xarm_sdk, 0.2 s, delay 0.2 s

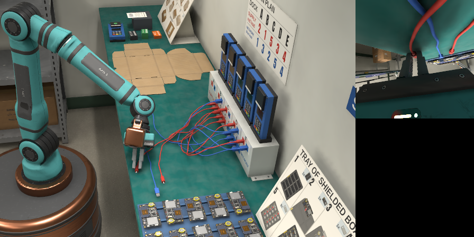R 452 -419 16, -20 -72 -67, 96 -27 0, 12. Base. Camera 306 -1656 1098, 19 80 -57, 98 -21 3
arm.set_servo_cartesian([452.3, -419.3, 15.7, 180.0, 48.2, 74.2])
arm.set_gripper_position(89)
base.move(0.0, 0.0, 0.0)

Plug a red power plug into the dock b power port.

arm.set_servo_cartesian([454.0, -414.0, 33.2, 180.0, 48.2, 76.8])
arm.set_gripper_position(0)
